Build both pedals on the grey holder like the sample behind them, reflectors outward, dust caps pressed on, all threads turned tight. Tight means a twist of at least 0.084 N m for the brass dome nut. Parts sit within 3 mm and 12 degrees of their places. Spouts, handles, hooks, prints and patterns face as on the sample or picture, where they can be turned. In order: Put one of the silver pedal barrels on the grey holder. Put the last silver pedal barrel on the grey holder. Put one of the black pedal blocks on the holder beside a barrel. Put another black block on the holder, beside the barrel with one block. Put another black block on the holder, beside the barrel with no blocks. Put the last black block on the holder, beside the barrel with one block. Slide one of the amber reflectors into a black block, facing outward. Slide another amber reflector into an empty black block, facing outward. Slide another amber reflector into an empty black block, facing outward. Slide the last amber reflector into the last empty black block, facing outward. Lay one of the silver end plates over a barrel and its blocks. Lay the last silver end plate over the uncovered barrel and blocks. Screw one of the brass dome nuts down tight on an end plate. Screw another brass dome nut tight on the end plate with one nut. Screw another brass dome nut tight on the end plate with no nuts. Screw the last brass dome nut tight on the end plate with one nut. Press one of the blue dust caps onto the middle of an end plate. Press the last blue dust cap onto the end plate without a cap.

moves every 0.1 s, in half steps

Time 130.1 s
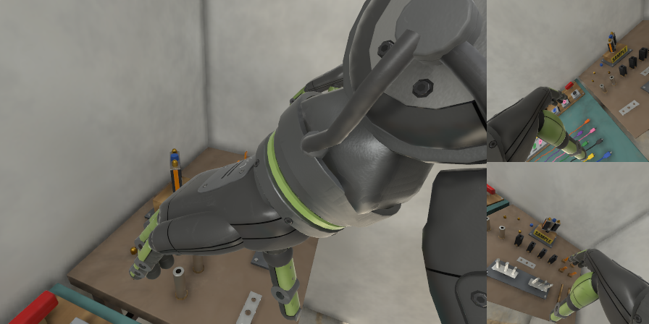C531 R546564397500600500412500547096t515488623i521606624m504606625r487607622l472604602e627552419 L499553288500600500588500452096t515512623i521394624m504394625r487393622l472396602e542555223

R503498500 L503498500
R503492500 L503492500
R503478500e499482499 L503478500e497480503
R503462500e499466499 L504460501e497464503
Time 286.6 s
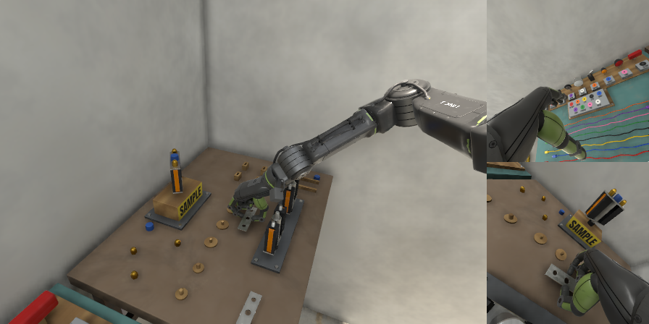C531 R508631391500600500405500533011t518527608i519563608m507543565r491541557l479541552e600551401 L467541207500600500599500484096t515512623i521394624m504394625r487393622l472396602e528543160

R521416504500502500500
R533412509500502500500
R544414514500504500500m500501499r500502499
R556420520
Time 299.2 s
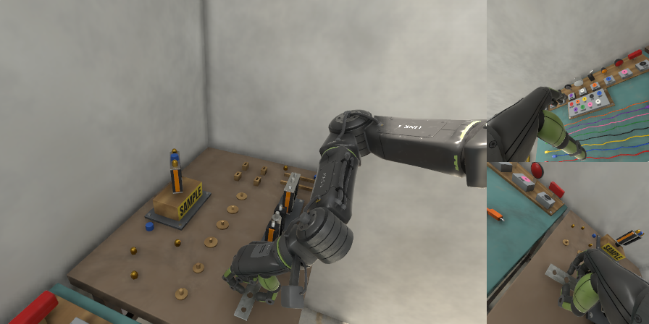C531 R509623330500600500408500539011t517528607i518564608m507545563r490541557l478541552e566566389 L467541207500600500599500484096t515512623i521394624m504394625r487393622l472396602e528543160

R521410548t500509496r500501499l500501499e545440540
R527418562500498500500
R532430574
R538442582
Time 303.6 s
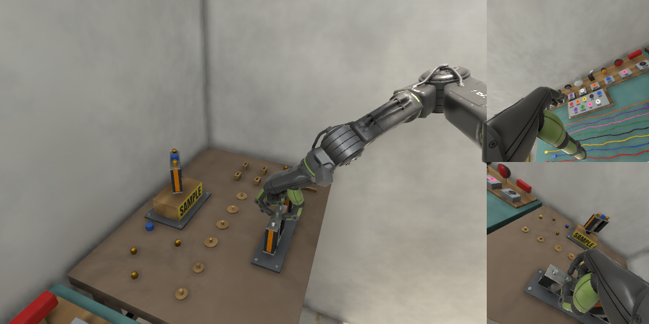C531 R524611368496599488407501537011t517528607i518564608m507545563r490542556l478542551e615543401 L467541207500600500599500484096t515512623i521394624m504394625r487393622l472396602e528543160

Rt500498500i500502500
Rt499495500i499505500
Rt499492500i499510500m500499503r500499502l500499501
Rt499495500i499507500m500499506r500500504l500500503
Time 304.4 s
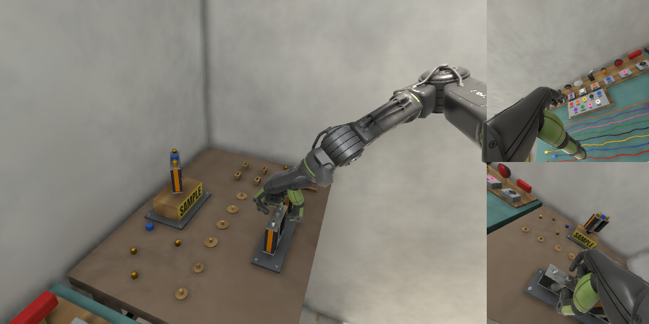C531 R524611368496599488407501537022t517521606i517573608m507543572r490540563l478539556e615543401 L467541207500600500599500484096t515512623i521394624m504394625r487393622l472396602e528543160

Rr500500502
Rr500500502l500500502
R501488499
R501470499
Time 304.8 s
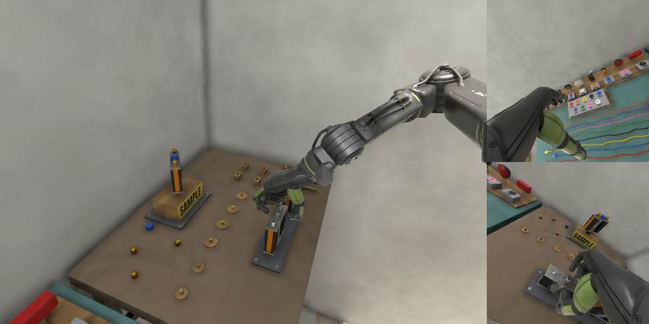C531 R524610368496599488407501537022t517521606i517573608m507543574r490540566l478539559e615543401 L467541207500600500599500484096t515512623i521394624m504394625r487393622l472396602e528543160

R487458499501494501500
R460458501501484501500
R432468502503474500500
R410480502506470500500
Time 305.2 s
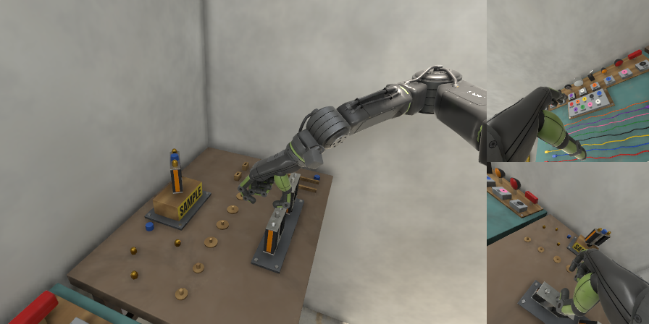C531 R514602368498599490403500524022t517521606i517573608m507543574r490540566l478539559e610544402 L467540207500600500599500484096t515512623i521394624m504394625r487393622l472396602e528543160

R401494503506468500500
R398504503504468501500e409516497
R400512504506468503500
R402518504506468503500
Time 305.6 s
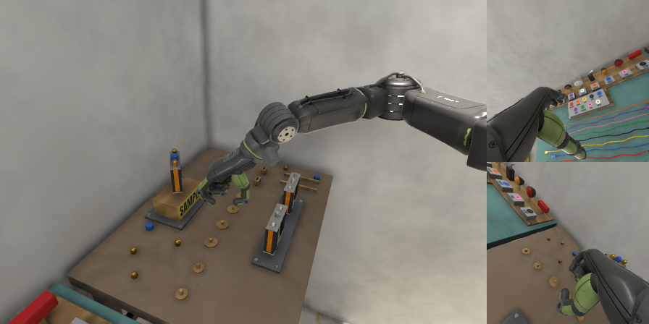C531 R491604369500600493400500500022t517521606i517573608m507543574r490540566l478539559e590548401 L467541207500600500599500484096t515512623i521394624m504394625r487393622l472396602e528543160

R407530503506466503500
R407540503506466503500
R414552504507468501500
R424562502507468501500
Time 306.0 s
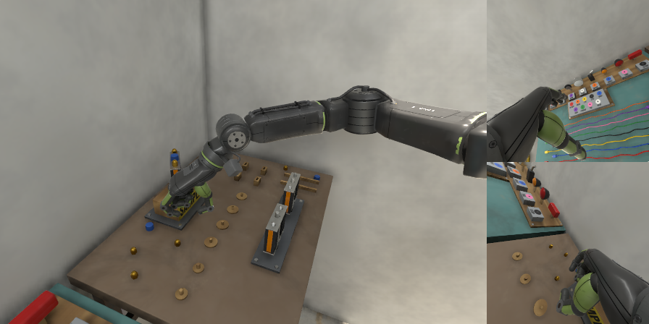C531 R471613369501600497403500475022t517521606i517573608m507543574r490540566l478539559e571554394 L467541207500600500599500484096t515512623i521394624m504394625r487393622l472396602e529543160

R442568503506472503500
R465570502506476503500
R483562503504484501500e467530471
R496550502501492501500e480520481
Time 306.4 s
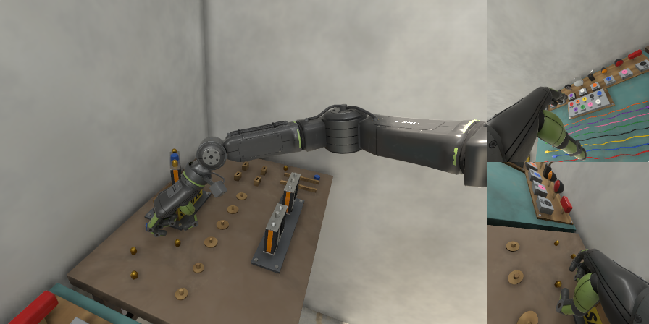C531 R464628370500600499408500461022t517521606i517573608m507543574r490540566l478539559e559562386 L467541207500600500599500484096t515512623i521394624m504394625r487393622l472396602e529543160

R501530501e491514489
hold
hold
hold
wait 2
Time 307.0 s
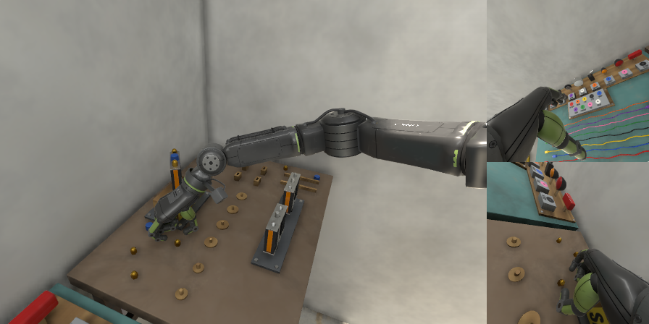C531 R464630370500600499408499460022t517521606i517573608m507543574r490540566l478539559e559564385 L467541207500600500599500484096t515512623i521394624m504394625r487393622l472396602e529543160

R501512499501500501500t500505500i500495499
R503526500
R503528500i500496500
R501522499t500498500i500499500
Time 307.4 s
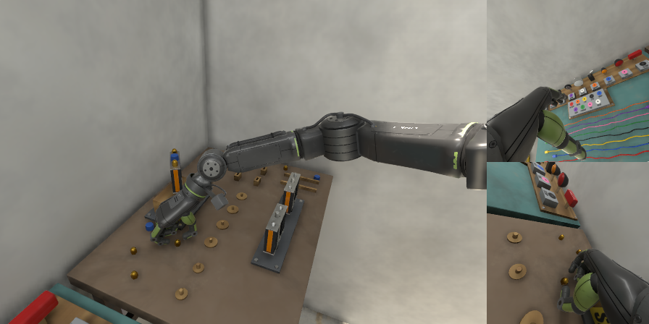C531 R464635370499600500408499460016t517525606i517568607m507543574r490540566l478539559e558566384 L467541207500600500599500484096t515512623i521394624m504394625r487393622l472396602e529543160

R501512499t500501499i500497499m500500499r500500499l501500499
Rt500499500i500499500m499500500r500499500l501500500
Rt501503499i501495499m500500499r500500498l500500499
Rt500501500i500499500m500500501r500500501l500500501
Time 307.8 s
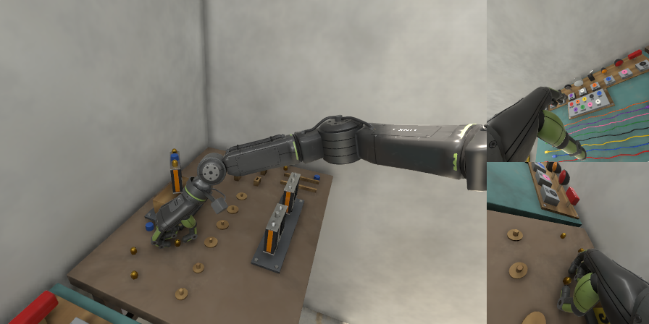C531 R464637370499600500408499460015t517525606i517566607m506543573r490540566l479539559e558567383 L467541207500600500599500484096t515512623i521394624m504394625r487393622l472396602e529543160

Ri500501501
Rt500500501r500500501
Rt500504501i500496501
hold
Rt501504500i501494500
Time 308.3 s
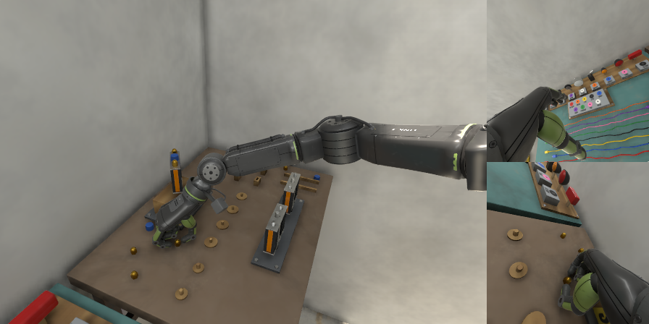C531 R464637370499600500408499460009t517529607i518563608m506543574r490540566l479539560e558567383 L467541207500600500599500484096t515512623i521394624m504394625r487393622l472396602e529543160

Rt501503500i501494500
Rt500503500i501494500
Ri501494500
Rt500499499i500498499
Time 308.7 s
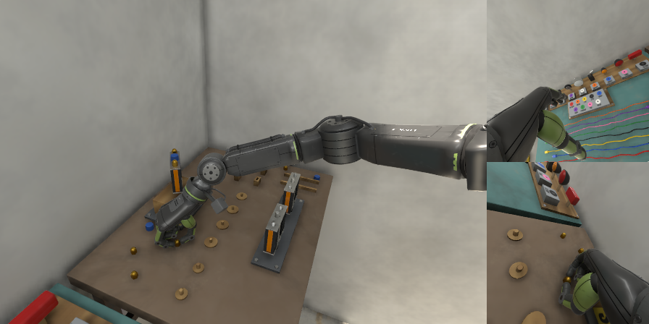C531 R464637370499600500408499460004t517532607i519557609m506543574r490540566l479539560e558567383 L467541207500600500599500484096t515512623i521394624m504394625r487393622l472396602e529543160

Rt501503497i501496496m500500498r500500498l500501498
Rt501508496i501493495m500500497r500500497l501500497
Rt500509496i501493495m500500497r500500497l501500497
R503494500t500509496i502490495m500500497r500500497l501501497
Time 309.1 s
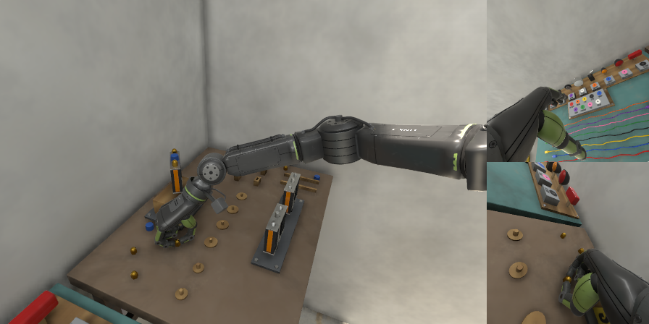C531 R464637370499600500408499460002t519533606i519557608m506543572r490540564l479539557e558567383 L467541207500600500599500484096t515512623i521394624m504394625r487393622l472396602e529543160

R503484500m500500497r500500497l501500497
R503470500m500500497r500500497l500500498
R507452501m500500497r500500497l500500498
R516438504
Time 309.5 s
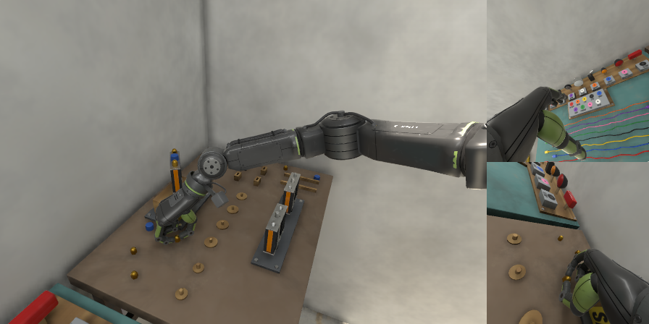C531 R464631370499600500408499460001t519534606i520557609m506544568r490540560l479540554e559564385 L467541207500600500599500484096t515512623i521394624m504394625r487393622l472396602e529543160

R533426509i500489494m500500497r500501497l500501498
R547422514
R563426521m500500497
R573434525t500507496m500501498r499501499l500501499e566460538
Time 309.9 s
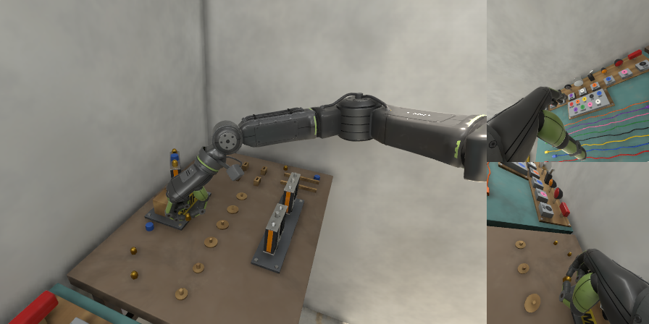C531 R473616373499600500408499460001t518534606i518557609m506544565r490541557l479540552e570557393 L467541207500600500599500484096t515512623i521394624m504394625r487393622l472396602e529543160

R581442528
R586450529
R588460529m500501499r500501499
R591466529499500499500
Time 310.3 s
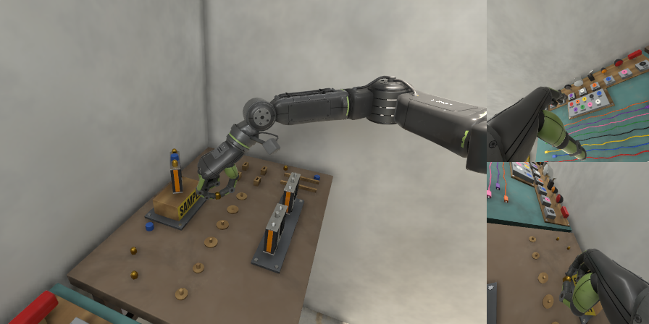C531 R491605380499600500408499460002t518534606i518557609m506545563r490542557l478541551e588550400 L467541207500600500599500484096t515512623i521394624m504394625r487393622l472396602e529543160

R594472531
R596476533
R596482533
R594488531
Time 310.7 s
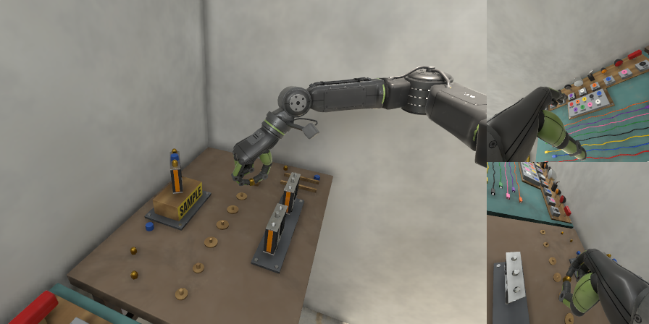C531 R511600388499600500408499461002t518534606i518557609m506545562r490542556l478541551e608544402 L467540207500600500599500484096t515512623i521394624m504394625r487393622l472396602e528543160

R593494530
R591500529
R578508525e565486484
R561516520e546494486
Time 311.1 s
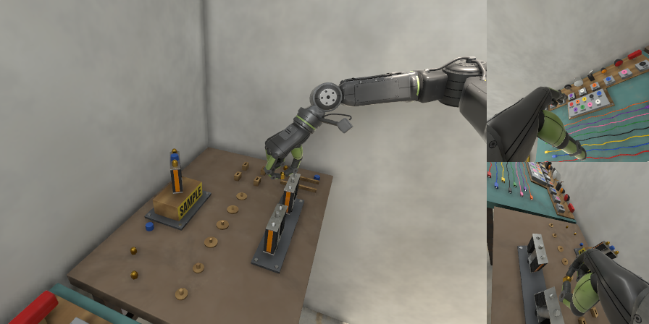C531 R530601394499600500408499461002t518534606i518557609m506545562r490542556l478541551e625539399 L467541207500600500599500484096t515512623i521394624m504394625r487393622l472396602e528543160

R536522512e524498492
R517522505e501496499
R507514501500500497500
hold
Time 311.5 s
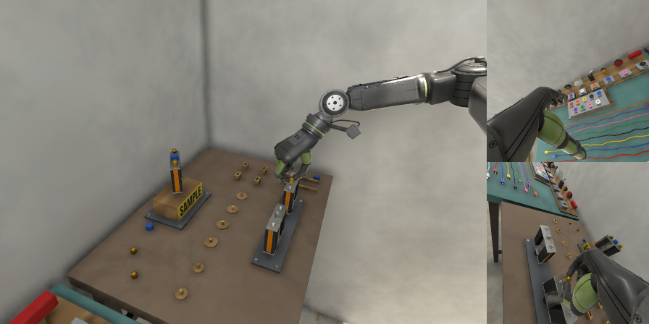C531 R535605396500600499408500460002t518534606i518557609m506545562r490542556l478541551e628538398 L467541208500600500599500484096t515512623i521394624m504394625r487393622l472396602e528543160

hold
hold
hold
R500498497501500501500
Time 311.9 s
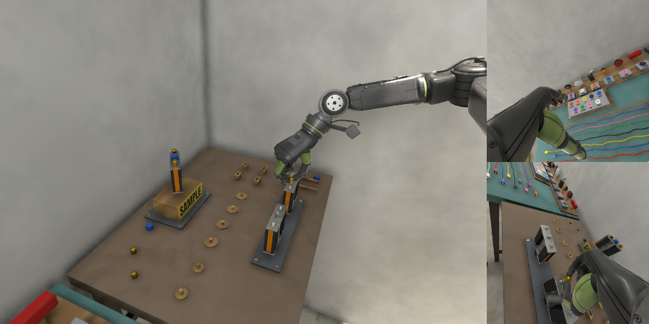C531 R535605396500600499408500460002t518534606i518557609m506545562r490542556l478541551e628538398 L467541207500600500599500484096t515512623i521394624m504394625r487393622l472396602e528543160

R499502499503500503500
R501508499503500503500
R501510499t500507497i503489493r500501499
R501508499
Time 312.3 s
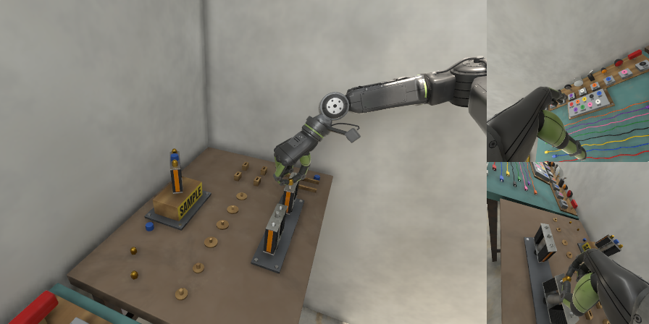C531 R535607396499600501408499461002t518534606i519557609m506545562r490542556l478541551e628538398 L467541207500600500599500484096t515512623i521394624m504394625r487393622l472396602e528543160

R501508499
R504510498
R504510498
R501494499
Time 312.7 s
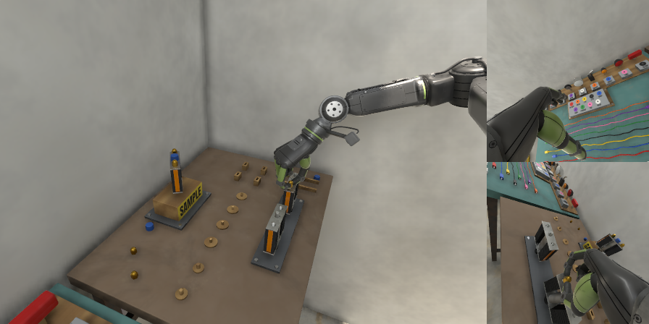C531 R535609396499600501408499461002t516533607i525555608m506545562r490543556l478541551e627538398 L467541207500600500599500484096t515512623i521394624m504394625r487393622l472396602e528543160

Rt503509496i496489494
hold
hold
hold
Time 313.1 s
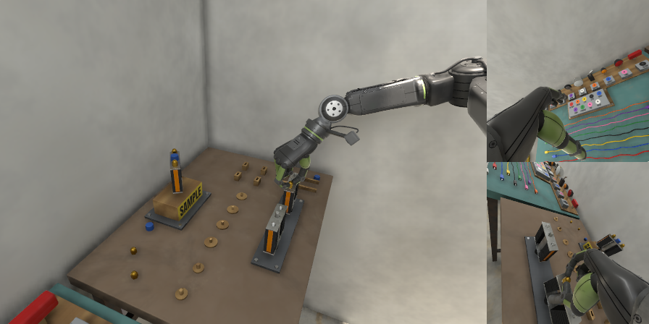C531 R535608396499600501408499460002t518533608i522556609m506545562r490543556l478541551e628538398 L467541207500600500599500484096t515512623i521394624m504394625r487393622l472396602e528543160

hold
R503494500501512501500t502510494
R503494500501524501500
R504494498500530500500
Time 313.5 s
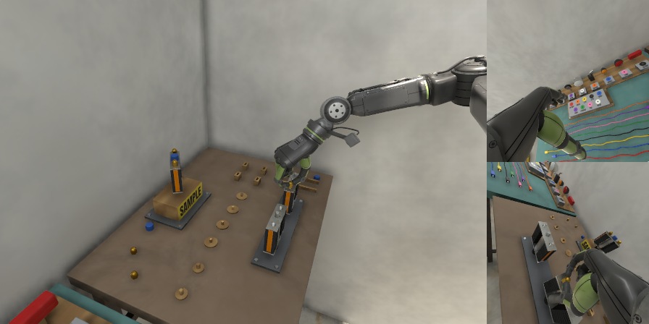C531 R534608396498600501405499468002t518533608i522556609m506545562r490543556l478541551e629537397 L467541207500600500599500484096t515512623i521394624m504394625r487393622l472396602e528543160

R504494498500530500500
R506494500500530500500
R506494500500530500500
R506494500500528500500
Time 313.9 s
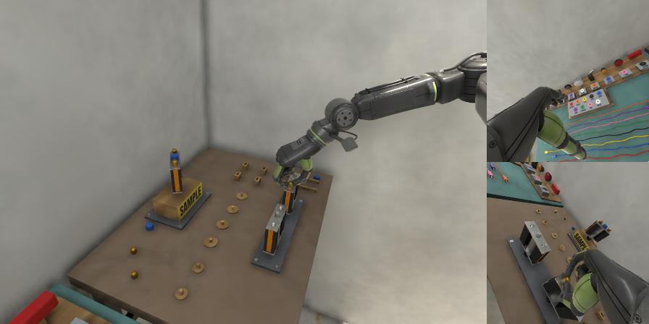C531 R535608396498600501401499488002t518533607i521556609m506545562r490543556l478541551e631535396 L467541207500600500599500484096t515512623i521394624m504394625r487393622l472396602e528543160

R504496498500526500500
R504496498500518500500t503509495
hold
hold
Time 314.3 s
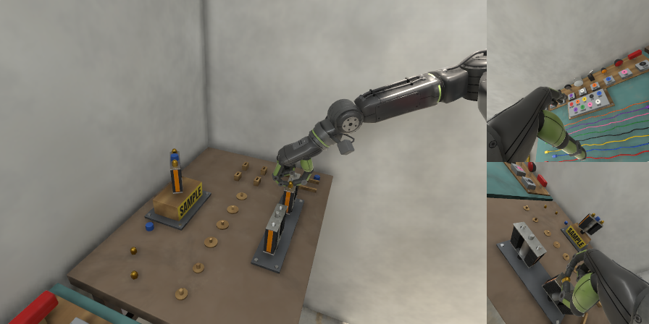C531 R535608397498600502400498503002t519533607i521556610m506545562r490543556l478541551e631534396 L467541207500600500599500484096t515512623i521394624m504394625r487393622l472396602e528543160

hold
R501498499500500500500
hold
hold
hold
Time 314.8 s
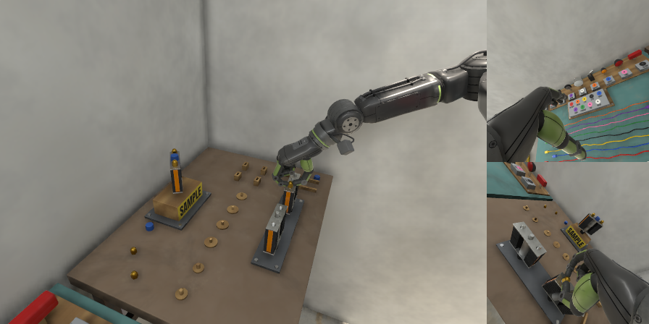C531 R535608397498600502400498504002t519533607i521556609m506545562r490543556l478541551e631534396 L467540207500600500599500484096t515512623i521394624m504394625r487393622l472396602e528543160

Rt501506498i499492495
Rt500501499i499499499
Rt500498500i501502500
Rt500496500i501504500
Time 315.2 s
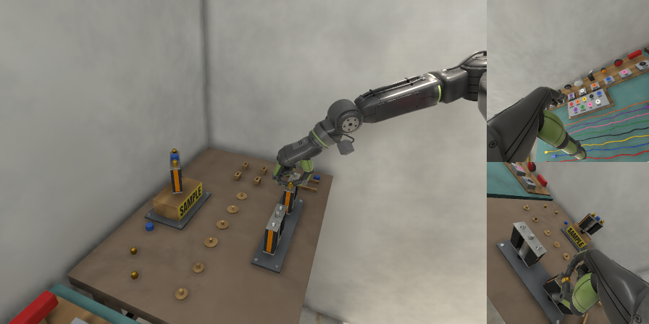C531 R535608397498600502400498503005t519532607i521558610m506545562r490543556l478541551e631534396 L467541207500600500599500484096t515512623i521394624m504394625r487393622l472396602e528543160

Rt500493500i501509499m500499502r500499501l500499501
Rt499494501i498508499m500499505r500499502l501498503
Rt499500499i498504499m500499506r500498506l501498505
Rt499503499m500500506r500499504
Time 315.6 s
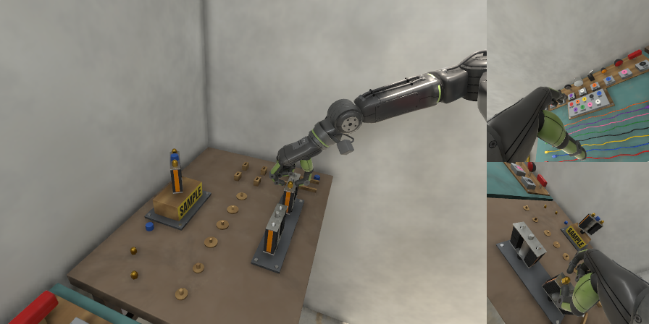C531 R535608397498600502400498503012t518527607i520565608m506544568r490541560l479539555e631534396 L467541207500600500599500484096t515512623i521394624m504394625r487393622l472396602e528543160

R503498497t499503499i498499499m500500506
R503504497499500499500m500499505r500498503l500500502
R503506489496500499500r500498503
R502504472r500499503l500500502
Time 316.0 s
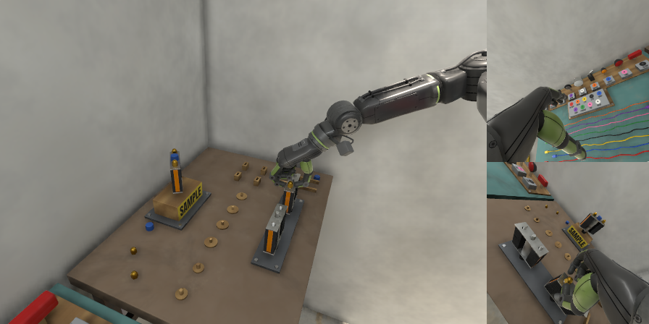C531 R535609395499600500400499504009t518529607i518565608m506543574r490539564l479539557e631534396 L467541207500600500599500484096t515512623i521394624m504394625r487393622l472396602e528543160

R505500469l500500502
R520498494r500501502
R525496523
R514496543
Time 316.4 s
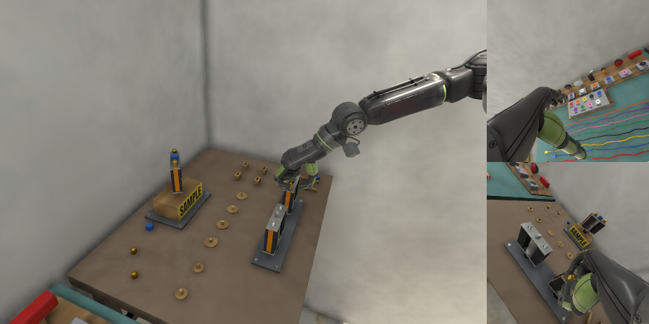C531 R538609395499600499400499503010t518529606i518567608m506543574r490540566l478539559e633533395 L467541207500600500599500484096t515512623i521394624m504394625r487393622l472396602e528543160

R494498547501500499500
R478500532
R470500502
R475498471
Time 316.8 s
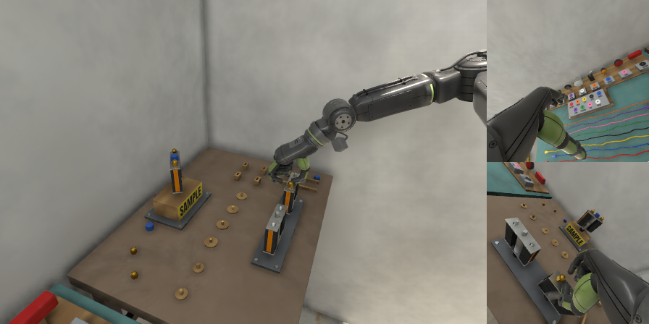C531 R533610399500600500400500503010t518529607i518565608m506543574r490540566l478539559e629534397 L467540208500600500599500484096t515512623i521394624m504394625r487393622l472396602e528543160

R489496454
R508496447
R523496456
R528494491t505501499
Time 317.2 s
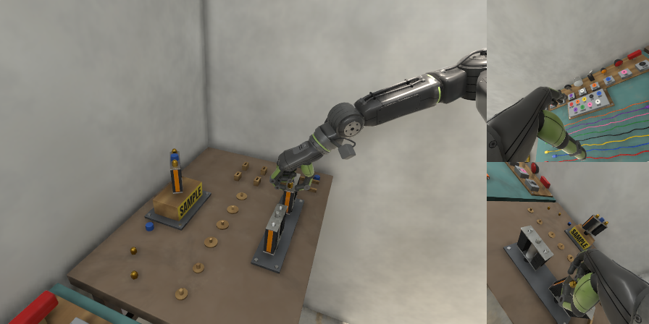C531 R536609392499600500400499503010t517529607i518565608m506543574r490540566l478539559e630533397 L467541207500600500599500484096t515512623i521394624m504394625r487393622l472396602e528543160

R528498523t501501499
R514500546
R494500547t499500500
R480500533
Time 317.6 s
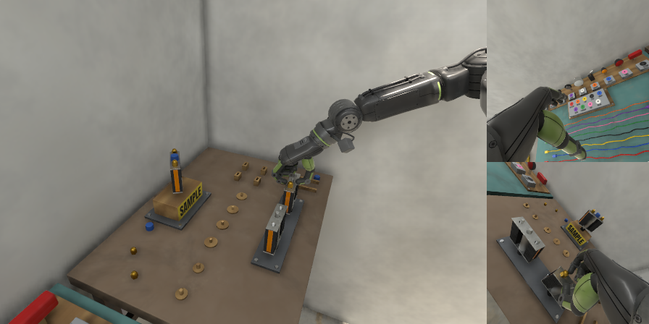C531 R536610400500600500400500503009t518530606i518565608m506543574r490540566l478539559e631532396 L467541207500600500599500484096t515512623i521394624m504394625r487393622l472396602e528543160

R470498502
R475496471
R490496452
R510496449
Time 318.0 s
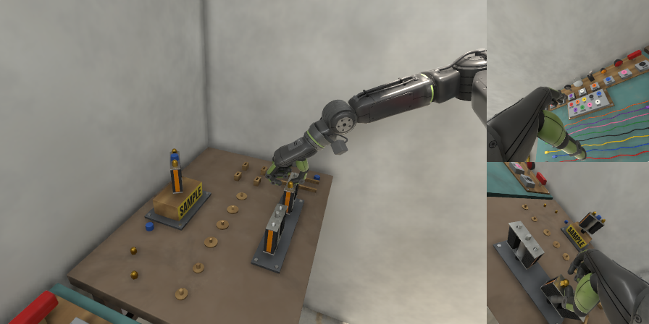C531 R533610396500600500400500504010t511528607i518565608m506543574r490540566l478539559e628534397 L467540208500600500599500484096t515512623i521394624m504394625r487393622l472396602e528543160

R523498456
R529496489t506501499e527494489
R528498523t502501500
R513498545
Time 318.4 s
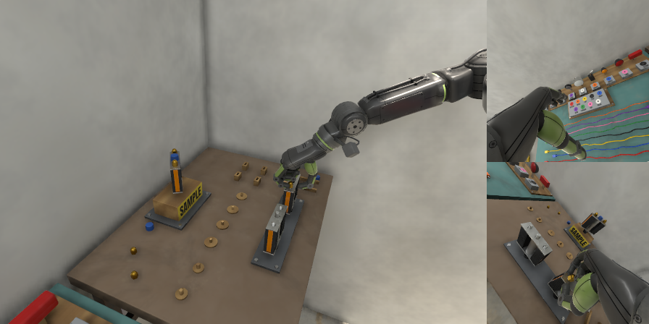C531 R537609395499600500400499503010t518529606i518566608m506543574r490540566l478539559e632532396 L467541207500600500599500484096t515512623i521394624m504394625r487393622l472396602e529543160

R496500545t499500500
R480500530
R470498502
R475496471
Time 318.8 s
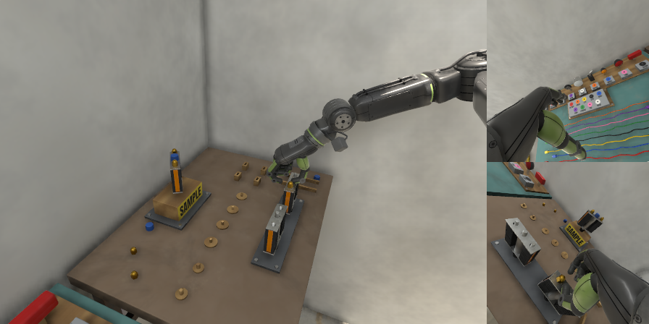C531 R533610399500600500400500503009t518529606i518565608m506543574r490540566l478539559e629534397 L467540208500600500599500484096t515512623i521394624m504394625r487393622l472396602e528543160

R489496454
R510496449
R523498456
R529496486t507501499
